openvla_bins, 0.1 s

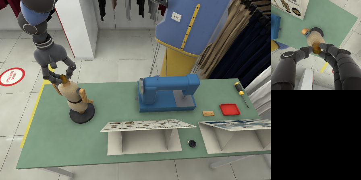R -328 -62 693, -4 57 82, -91 31 -26, 18, tips 0 -21 177, 15 20 177, -15 19 177. Base. Camera 904, 3 -57 -82

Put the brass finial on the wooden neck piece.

128 128 128 128 127 126 35 128 127 128 128 129 128 128 129 128 128 128 128
